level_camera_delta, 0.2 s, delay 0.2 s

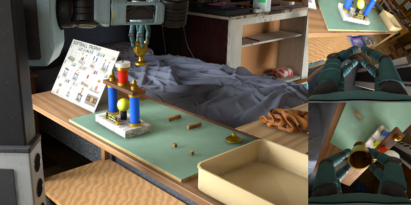R -55 335 1745, 0 100 1, -28 1 -96, 38, tips 19 -26 130, 19 28 131, -19 26 130, -19 -25 131. L -485 526 1602, 86 50 -13, 15 -49 -86, 5, tips 19 11 131, 19 -10 131, -19 -12 131, -19 11 131. Base. Camera 654, 0 31 95, 100 0 0

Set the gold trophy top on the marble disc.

R451435423498517501486t499513496i500478493m500478493r500521493 L500500500500500500501t500500500i500500500m500500500r500500500 B500500500
